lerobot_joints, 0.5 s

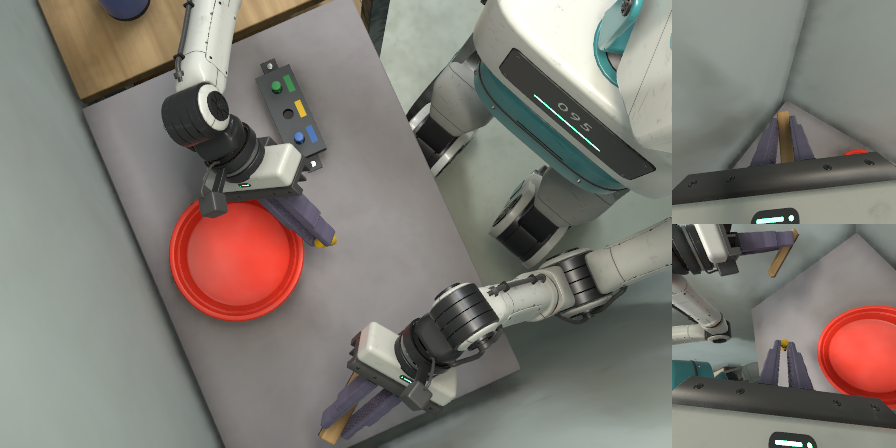R joints 45 52 -31 109 103 -85 14, 431 -140 138, 1 71 -70, 53 -60 -60, 13. L joints 36 -12 -27 107 -14 -98 42, 596 45 150, 77 -4 -64, 19 -94 29, 21. Torso joints 295. Base. Camera 474 -67 1268, -6 -6 -100, -66 75 0
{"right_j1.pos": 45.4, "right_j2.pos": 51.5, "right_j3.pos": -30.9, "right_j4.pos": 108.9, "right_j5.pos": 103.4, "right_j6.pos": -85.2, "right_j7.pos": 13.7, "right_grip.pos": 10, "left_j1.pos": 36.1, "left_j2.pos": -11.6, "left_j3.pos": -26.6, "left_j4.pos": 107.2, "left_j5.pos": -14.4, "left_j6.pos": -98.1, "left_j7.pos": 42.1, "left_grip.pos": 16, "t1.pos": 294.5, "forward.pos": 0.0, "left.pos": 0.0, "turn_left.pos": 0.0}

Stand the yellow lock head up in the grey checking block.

{"right_j1.pos": 15.8, "right_j2.pos": 79.3, "right_j3.pos": -11.6, "right_j4.pos": 122.8, "right_j5.pos": 112.7, "right_j6.pos": -69.6, "right_j7.pos": -14.7, "right_grip.pos": 0, "left_j1.pos": 38.3, "left_j2.pos": -11.7, "left_j3.pos": -28.5, "left_j4.pos": 97.2, "left_j5.pos": -14.5, "left_j6.pos": -95.0, "left_j7.pos": 40.2, "left_grip.pos": 0, "t1.pos": 293.9, "forward.pos": -0.2, "left.pos": 0.0, "turn_left.pos": 0.0}
